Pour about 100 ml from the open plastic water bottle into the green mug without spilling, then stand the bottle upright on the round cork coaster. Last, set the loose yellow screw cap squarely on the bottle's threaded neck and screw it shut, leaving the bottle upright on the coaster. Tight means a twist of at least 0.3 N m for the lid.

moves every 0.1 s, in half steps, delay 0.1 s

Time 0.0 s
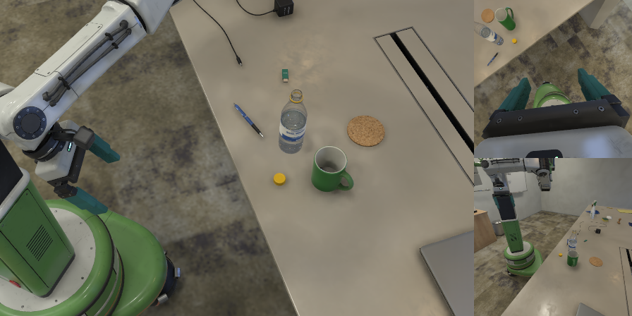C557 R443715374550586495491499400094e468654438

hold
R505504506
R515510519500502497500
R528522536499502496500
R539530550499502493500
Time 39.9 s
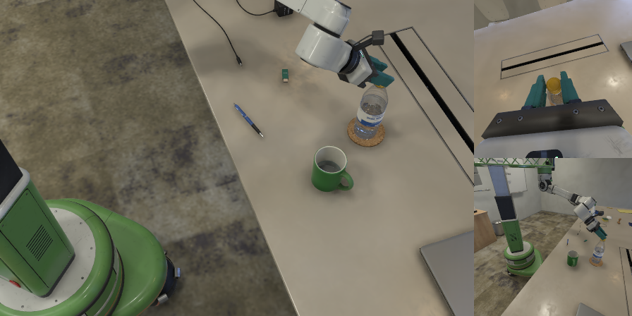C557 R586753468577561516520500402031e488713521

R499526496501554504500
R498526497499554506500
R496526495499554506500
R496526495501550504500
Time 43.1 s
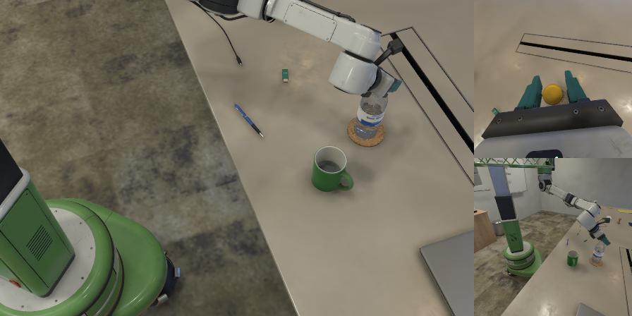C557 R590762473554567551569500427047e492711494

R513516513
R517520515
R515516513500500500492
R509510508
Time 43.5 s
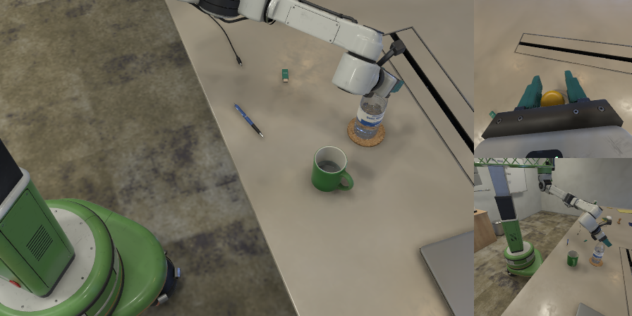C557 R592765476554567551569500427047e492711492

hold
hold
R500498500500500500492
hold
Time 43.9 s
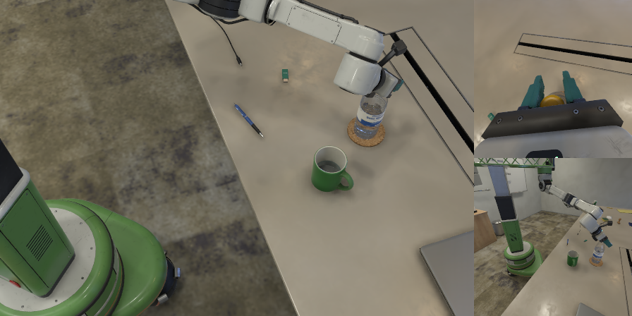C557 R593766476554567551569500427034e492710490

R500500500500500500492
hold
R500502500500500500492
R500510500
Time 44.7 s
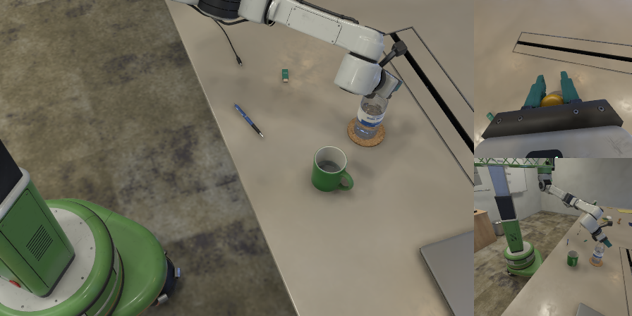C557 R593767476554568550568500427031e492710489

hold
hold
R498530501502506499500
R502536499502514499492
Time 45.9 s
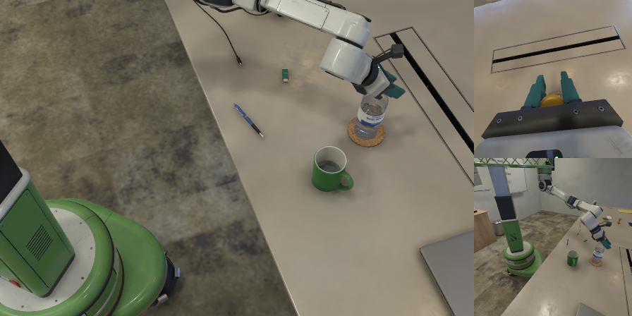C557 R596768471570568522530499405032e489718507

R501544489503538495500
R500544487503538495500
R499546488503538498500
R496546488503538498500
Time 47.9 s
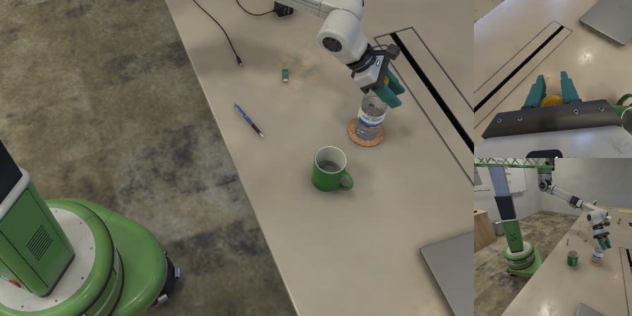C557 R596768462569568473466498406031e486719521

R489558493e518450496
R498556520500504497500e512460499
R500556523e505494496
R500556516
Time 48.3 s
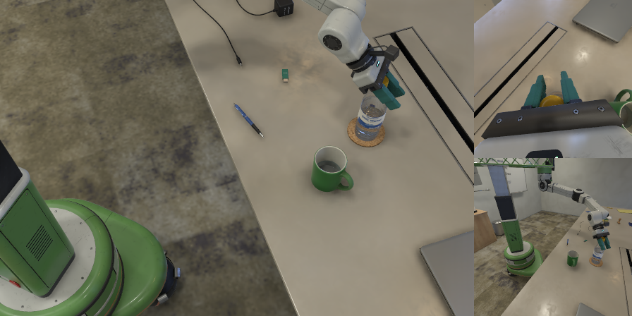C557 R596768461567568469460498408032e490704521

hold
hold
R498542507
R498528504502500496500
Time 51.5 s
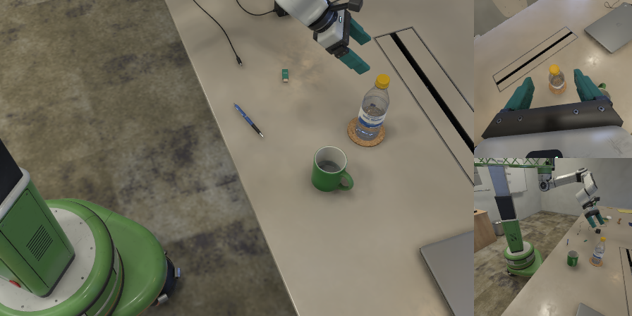C557 R572737469573567488485499401080e483665537

hold
hold
hold
hold
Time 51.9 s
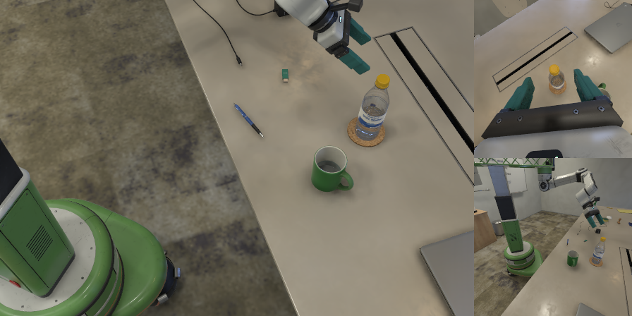C557 R572737469573567488485499401080e483665537

R500500500
hold
hold
hold
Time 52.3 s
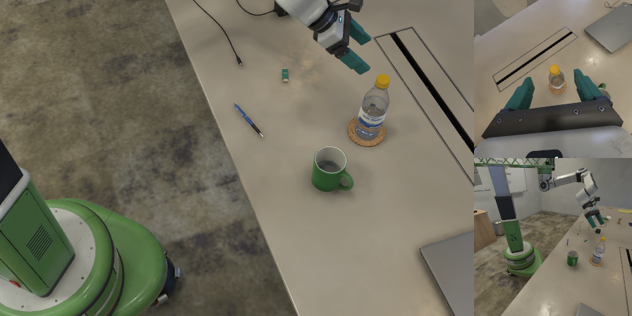C557 R572737469573567488485499401080e483665537

hold
hold
hold
hold
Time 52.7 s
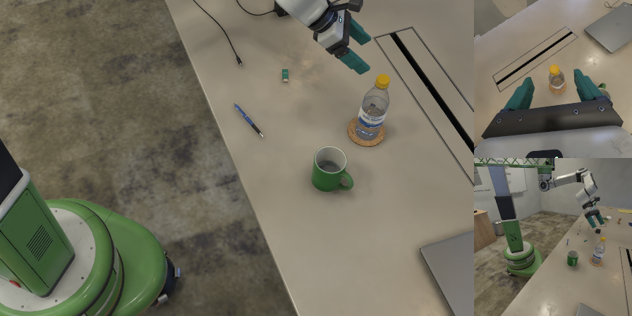C557 R572737469573567488485499401080e483665537

done
